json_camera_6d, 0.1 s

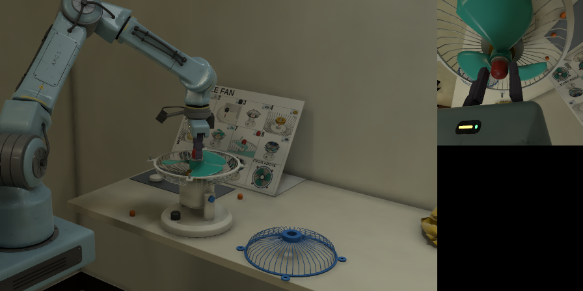R -57 10 1725, -3 95 30, -16 -30 94, 38. Camera 735, 2 -95 -30
{"arm": {"position": [-0.057, 0.010, 1.725], "rotation": [-0.987, 0.024, -0.160, -0.159, -0.301, 0.940], "gripper": 0.038}}

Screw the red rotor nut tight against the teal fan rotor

{"arm": {"position": [-0.065, 0.010, 1.722], "rotation": [-0.817, 0.153, -0.556, -0.576, -0.257, 0.776], "gripper": 0.038}}
